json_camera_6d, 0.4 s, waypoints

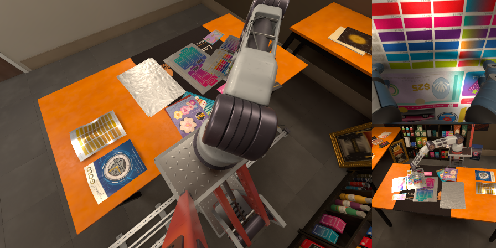R 371 -432 979, 0 39 92, 57 -76 32, 126, tips 19 -98 130, 18 97 132, -18 97 132, -18 -99 131. Base. Camera 725, 0 -40 -92
{"arm": {"position": [0.371, -0.432, 0.979], "rotation": [-0.824, -0.521, 0.222, 0.566, -0.760, 0.320], "gripper": 0.126, "thumb": [0.019, -0.098, 0.130], "index": [0.018, 0.097, 0.132], "middle": [-0.018, 0.097, 0.132], "ring": [-0.018, -0.099, 0.131]}, "base": [0.000, 0.000, 0.000]}

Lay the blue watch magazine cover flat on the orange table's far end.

{"arm": {"position": [0.370, -0.428, 0.983], "rotation": [-0.825, -0.520, 0.223, 0.565, -0.758, 0.326], "gripper": 0.126, "thumb": [0.019, -0.089, 0.136], "index": [0.018, 0.089, 0.137], "middle": [-0.018, 0.088, 0.137], "ring": [-0.018, -0.090, 0.137]}, "base": [0.000, 0.000, 0.000]}
